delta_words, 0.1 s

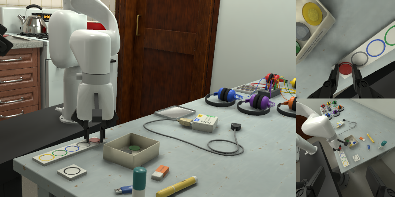R -289 77 678, 63 61 48, 46 21 -86, 89. L -131 354 905, 0 100 0, -98 0 -19, 31. Camera 1187, 2 26 97, 100 -6 0

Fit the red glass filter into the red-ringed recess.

L open 10
